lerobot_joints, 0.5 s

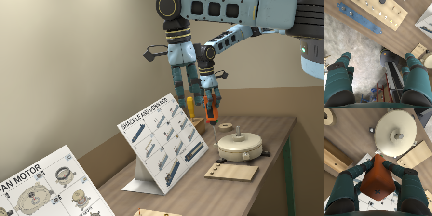R joints 83 77 -96 113 83 -78 -70, 418 -344 216, 1 0 -100, -28 96 0, 19, tips 19 -18 129, 19 17 129, -19 17 130, -19 -18 129. L joints 112 44 -97 75 -77 101 -59, 544 278 435, 0 0 -100, 0 -100 0, 112, tips 19 66 131, 19 -66 131, -19 -66 131, -19 66 131. Torso joints 826. Base. Camera 598 1224 677, 1 -96 -27, -99 3 -16
{"right_j1.pos": 82.7, "right_j2.pos": 77.4, "right_j3.pos": -95.8, "right_j4.pos": 113.0, "right_j5.pos": 83.0, "right_j6.pos": -78.3, "right_j7.pos": -70.1, "right_grip.pos": 17, "right_thumb_x.pos": 18.7, "right_thumb_y.pos": -18.4, "right_thumb_z.pos": 129.1, "right_index_x.pos": 18.6, "right_index_y.pos": 17.1, "right_index_z.pos": 129.4, "right_middle_x.pos": -18.6, "right_middle_y.pos": 17.2, "right_middle_z.pos": 129.6, "right_ring_x.pos": -18.6, "right_ring_y.pos": -17.7, "right_ring_z.pos": 129.5, "left_j1.pos": 111.7, "left_j2.pos": 44.3, "left_j3.pos": -97.5, "left_j4.pos": 74.9, "left_j5.pos": -77.0, "left_j6.pos": 101.5, "left_j7.pos": -59.1, "left_grip.pos": 100, "left_thumb_x.pos": 18.6, "left_thumb_y.pos": 66.1, "left_thumb_z.pos": 131.0, "left_index_x.pos": 18.6, "left_index_y.pos": -66.1, "left_index_z.pos": 131.0, "left_middle_x.pos": -18.6, "left_middle_y.pos": -66.1, "left_middle_z.pos": 131.0, "left_ring_x.pos": -18.6, "left_ring_y.pos": 66.1, "left_ring_z.pos": 131.0, "t1.pos": 826.2, "forward.pos": 0.0, "left.pos": 0.0, "turn_left.pos": 0.0}

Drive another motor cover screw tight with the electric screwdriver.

{"right_j1.pos": 85.1, "right_j2.pos": 78.5, "right_j3.pos": -93.2, "right_j4.pos": 115.5, "right_j5.pos": 85.3, "right_j6.pos": -82.8, "right_j7.pos": -70.9, "right_grip.pos": 4, "right_thumb_x.pos": 18.1, "right_thumb_y.pos": 4.2, "right_thumb_z.pos": 119.0, "right_index_x.pos": 20.6, "right_index_y.pos": -19.1, "right_index_z.pos": 107.2, "right_middle_x.pos": -16.6, "right_middle_y.pos": -18.9, "right_middle_z.pos": 106.6, "right_ring_x.pos": -16.6, "right_ring_y.pos": 19.3, "right_ring_z.pos": 105.5, "left_j1.pos": 111.7, "left_j2.pos": 44.5, "left_j3.pos": -97.5, "left_j4.pos": 75.1, "left_j5.pos": -77.0, "left_j6.pos": 101.5, "left_j7.pos": -59.0, "left_grip.pos": 100, "left_thumb_x.pos": 18.6, "left_thumb_y.pos": 66.1, "left_thumb_z.pos": 131.0, "left_index_x.pos": 18.6, "left_index_y.pos": -66.1, "left_index_z.pos": 131.0, "left_middle_x.pos": -18.6, "left_middle_y.pos": -66.1, "left_middle_z.pos": 131.0, "left_ring_x.pos": -18.6, "left_ring_y.pos": 66.1, "left_ring_z.pos": 131.0, "t1.pos": 826.6, "forward.pos": 0.0, "left.pos": 0.0, "turn_left.pos": 0.0}
